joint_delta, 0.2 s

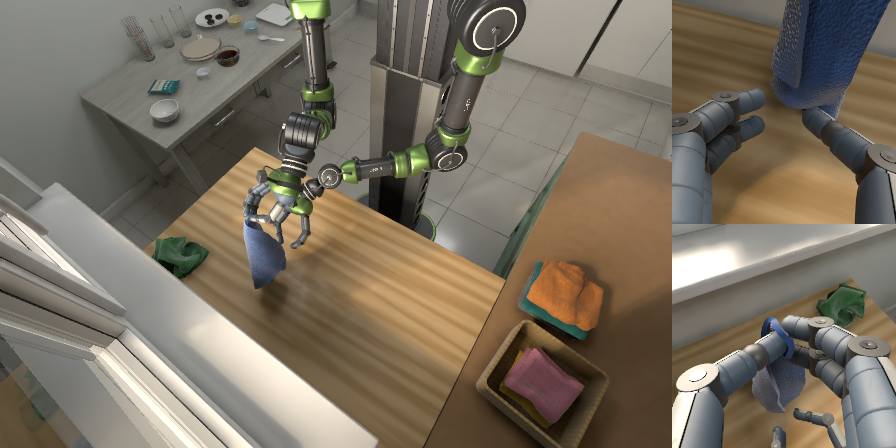R joints -32 7 124 -15 -73 121, 581 -61 1143, 70 -44 -56, -45 -88 13, 0, tips 0 -6 142, 12 7 145, -12 7 144. L joints -49 -6 93 -46 -27 158, 516 -54 921, 86 23 -46, 25 -97 0, 28, tips 0 23 145, 12 -22 147, -12 -22 147. Torso joints 708. Base. Camera 820 407 1833, -40 -35 -85, -57 82 -7

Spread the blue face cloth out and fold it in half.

Rt500513492i500489495m500489495 L500500500500500500499t500500500i500500500m500500500 B500500500
